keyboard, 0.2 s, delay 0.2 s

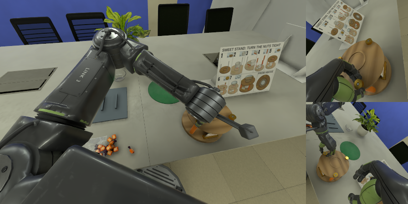R 435 163 192, 1 100 -3, -63 2 77, 36, tips 15 21 125, 23 72 125, 6 73 125, -10 40 66, -22 39 60. L 192 380 209, -1 100 -2, -65 -2 -76, 20, tips 18 -29 124, 24 -64 125, 6 -64 125, -10 -41 64, -21 -39 58. Base. Head 20 50. Camera 507, 0 77 64, 100 0 0

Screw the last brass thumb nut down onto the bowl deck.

L> e18 x15 thumb -1 0 0 ring 0 0 -1 little 0 0 -1
